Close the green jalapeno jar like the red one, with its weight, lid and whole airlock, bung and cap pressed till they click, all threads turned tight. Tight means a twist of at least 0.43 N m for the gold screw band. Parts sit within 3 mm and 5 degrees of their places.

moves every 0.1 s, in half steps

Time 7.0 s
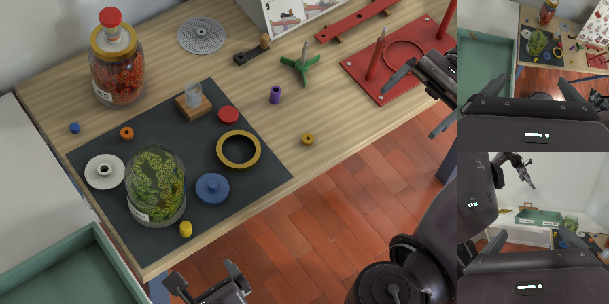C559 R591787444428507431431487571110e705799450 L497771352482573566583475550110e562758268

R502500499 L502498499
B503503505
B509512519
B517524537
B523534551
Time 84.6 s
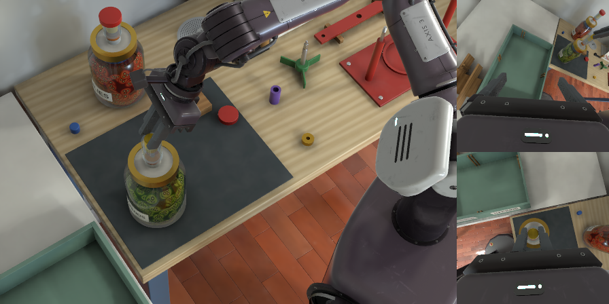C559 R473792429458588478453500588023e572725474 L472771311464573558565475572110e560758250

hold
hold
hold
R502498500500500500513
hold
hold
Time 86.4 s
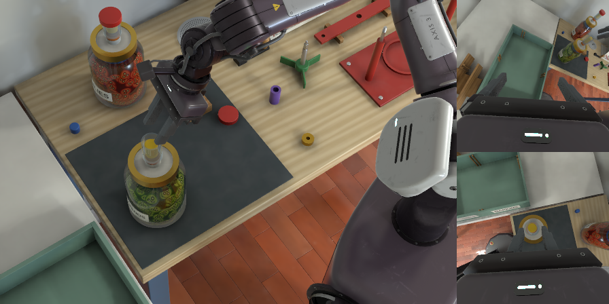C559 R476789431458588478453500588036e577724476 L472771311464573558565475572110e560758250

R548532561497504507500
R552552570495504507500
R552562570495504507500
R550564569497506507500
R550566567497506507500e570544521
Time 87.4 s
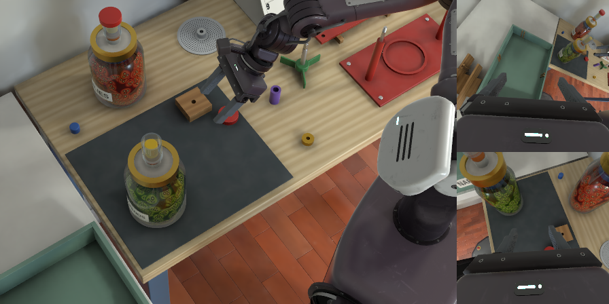C559 R503823469443579477463500593066e615748488 L472771311464573558565475572110e560758250

R544574562497506507500
R542572560498504509500
R539570557498504509500
R530556541499504506500
R518536525499504504500
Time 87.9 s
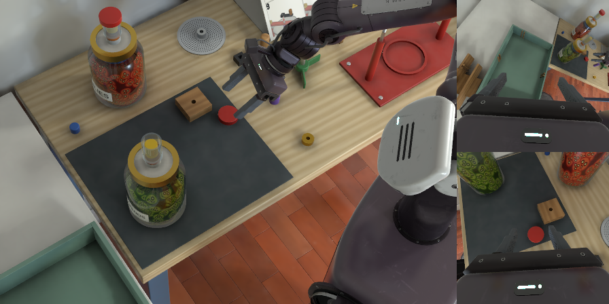C559 R513842485437575478467500594066e624757487 L472771311464573558565475572110e560758250

R509518512
hold
hold
R502498498
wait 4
R500498498
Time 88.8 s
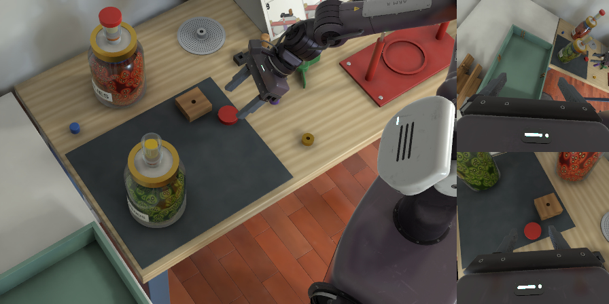C559 R514845487436574478468500595066e624758487 L472771311464573558565475572110e560758249

hold
hold
hold
R495508495
R488516490
R484526491e475516506
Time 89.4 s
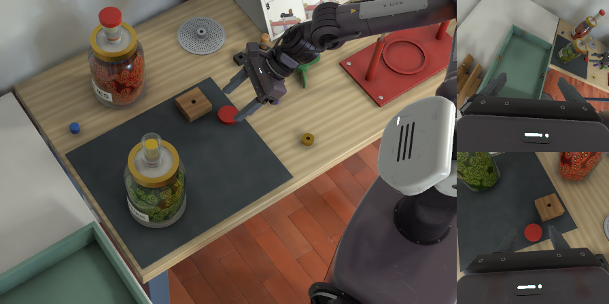C559 R512846486436574478468500595066e622758488 L472771311464573558565475572110e560758250

R484532491e477524505
R490530494
R498522498500500500468
R502514500
hold
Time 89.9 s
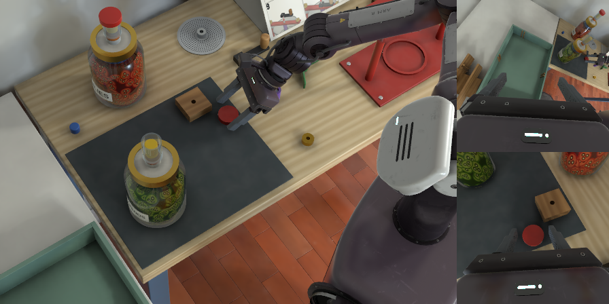C559 R510854485437574478468500595066e618762489 L472771311464573558565475572110e560758250

hold
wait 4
R502500498
hold
hold
R502490500
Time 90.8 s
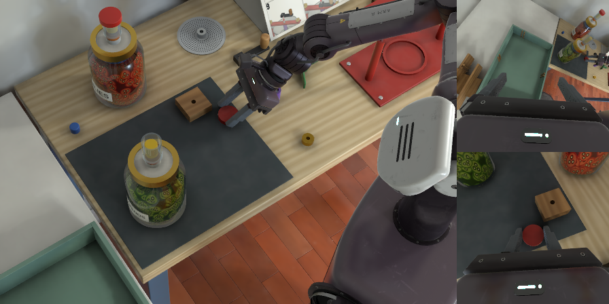C559 R510854485437574478468500595044e618762489 L472771311464573558565475572110e560758250

R502478498
R499466494500502500500
R495458487
R488440472500506500500
R480424455500508500500
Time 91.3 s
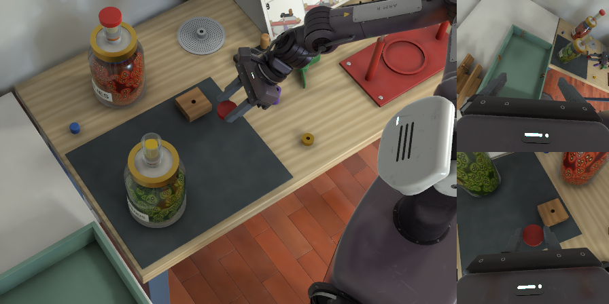C559 R508844481436574480470501596044e621760488 L472771311464573558565475572110e560758249

R476416448502508500500
R475414444500508500500
R475414442500510500500e488474503
R472416441500510500500e479470505
R472416439500508500500e468470505
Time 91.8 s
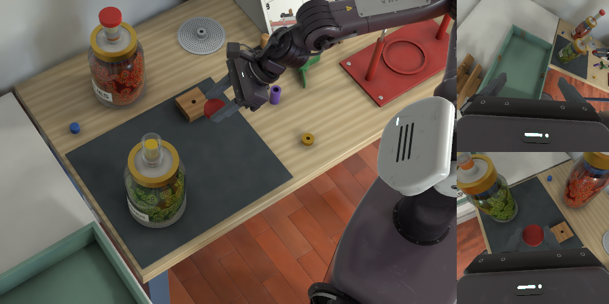C559 R502822468435574486478500598044e619754488 L472771311464573558565475572110e560758249

R472418437500508500500e456466504
R472420437500508500500e447462502
R471422435500510500500e440458499
R470424431500510500500e433452494
R468428429500508502500e429446487
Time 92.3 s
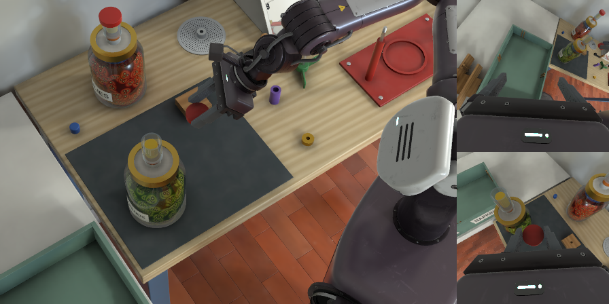C559 R492798448434575492488500599044e604742488 L472771311464573558565475572110e560758249

R467436427500508502500
R467448427498508500500
R475468442498506500500
R485484462500504500500
R494492483
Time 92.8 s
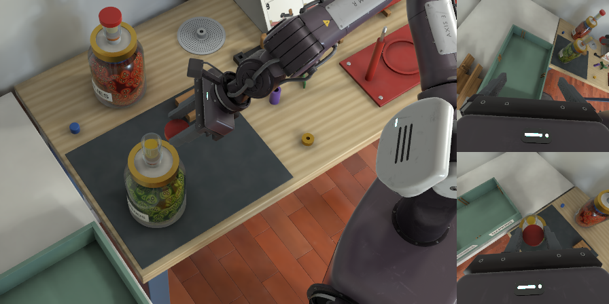C559 R484787431433574496494500600044e587731483 L472771311464573558565475572110e560758250

hold
hold
hold
hold
hold
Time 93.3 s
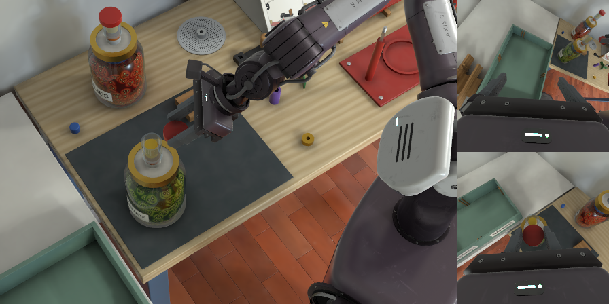C559 R484787431433574496494500600044e586731482 L472771311464573558565475572110e560758250

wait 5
R504498501
hold
hold
R504500501
hold
hold
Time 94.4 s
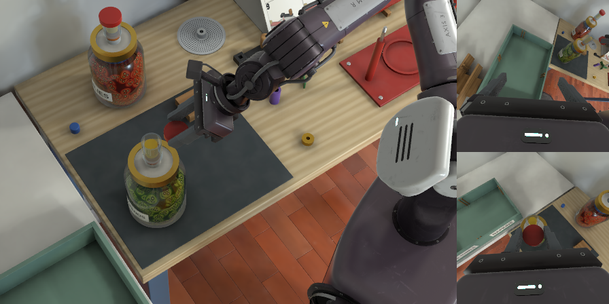C559 R484787431433574496494500600044e586731482 L472771311464573558565475572110e560758250

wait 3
R489500498
R475502497
R463504498
R459508499
R467512499
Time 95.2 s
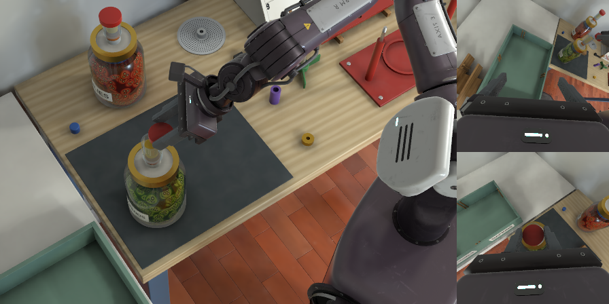C559 R477788430433574496494500600044e579731480 L472771311464573558565475572110e560758249

R479512498500502502500
R492510500
R500508500
hold
hold
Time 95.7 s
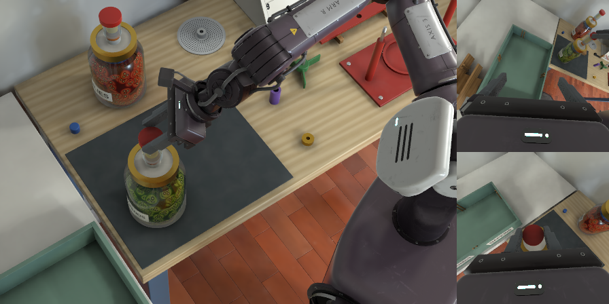C559 R473791430433574497495500600044e576733480 L472771311464573558565475572110e560758250

hold
R504502501
R504506501e502498500
R504506501
R504504499
hold
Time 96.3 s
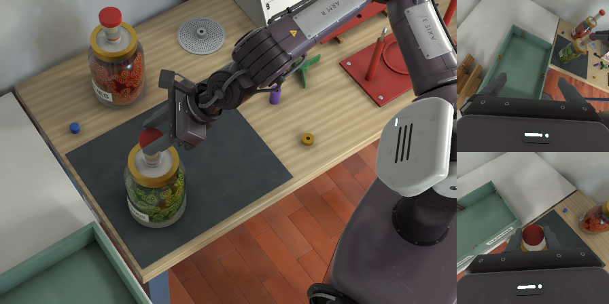C559 R473792430433574497495500600044e576732480 L472771311464573558565475572110e560758249

R502502502
R502500502
hold
R504500501
R504508501500500498500
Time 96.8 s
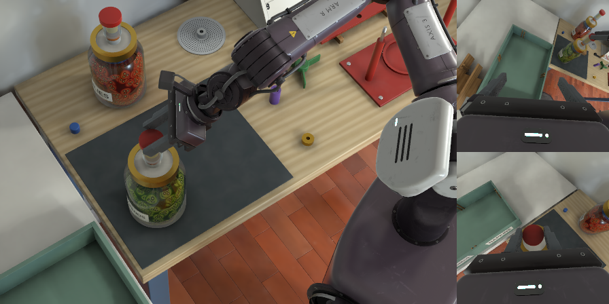C559 R473793430433574497495500600044e576733480 L472771311464573558565475572110e560758249

R504518501
R504520499500500498500
R504526501501500494500
R504530501
R504532501
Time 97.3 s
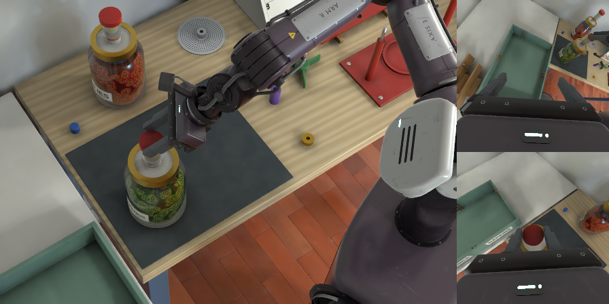C559 R473794430433574497495500600044e575733480 L472771311464573558565475572110e559758249

hold
hold
R504522501499498494500
R504512501499498496500
R504504501500500498500
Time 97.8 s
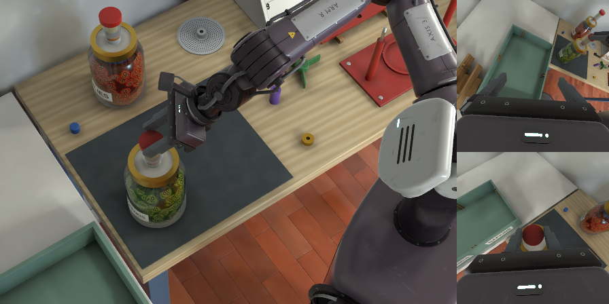C559 R473794430433574497495500600044e576734480 L472771311464573558565475572110e559758249

R504500501500500500500
R504498501
hold
hold
R504498499500500500516
hold
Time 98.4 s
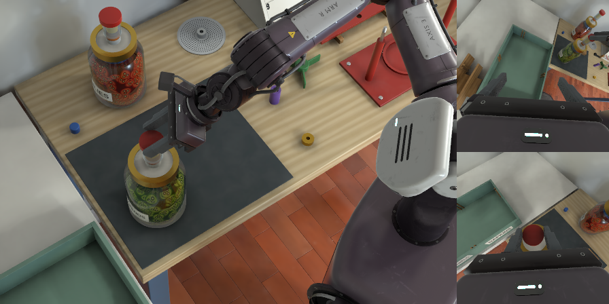C559 R473794430433574496495500600044e576734480 L472771311464573558565475572110e560758249

hold
hold
R502498502
hold
hold
hold
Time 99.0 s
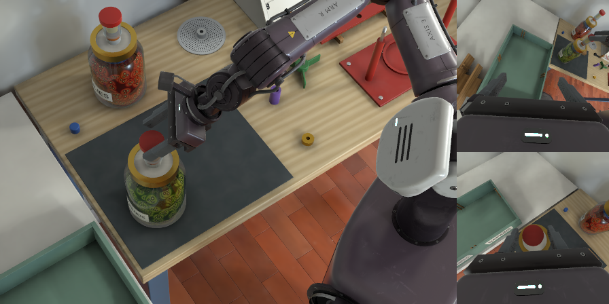C559 R473794430433574496495500600060e576734480 L472771311464573558565475572110e560758249

R510486500
R521470502
R542456503
R562448505
R575446504e564478510
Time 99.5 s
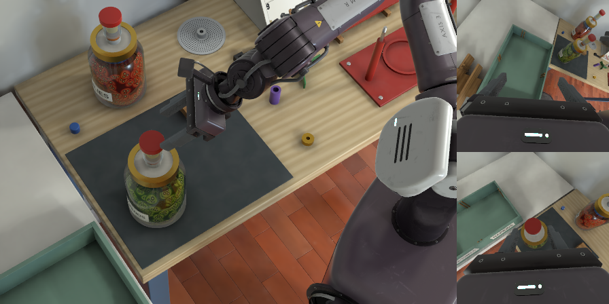C559 R483784431433574496495500600060e584731481 L472771311464573558565475572110e560758250

R575452504
R558464503500500500500
R537478502
R519488502
hold
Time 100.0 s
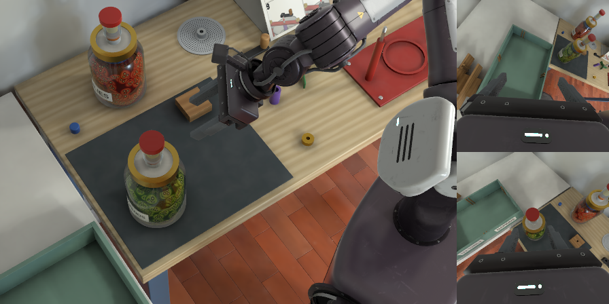C559 R494777431433574496495500600060e596728483 L472771311464573558565475572110e560758249

hold
hold
hold
hold
hold
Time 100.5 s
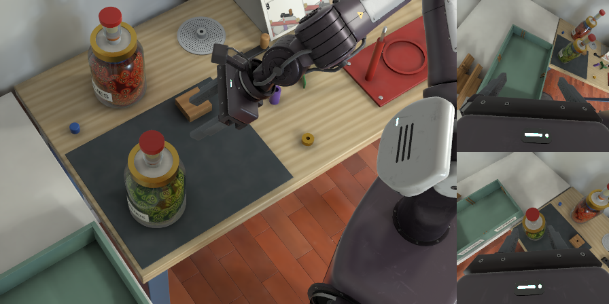C559 R494777431433574496495500600060e596728483 L472771311464573558565475572110e560758250

hold
hold
hold
hold
hold
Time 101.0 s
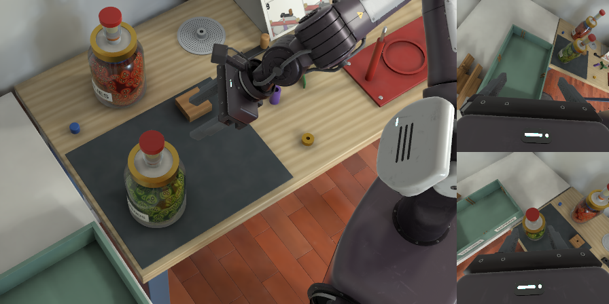C559 R494777431433574496495500600060e596728483 L472771311464573558565475572110e560758250

done
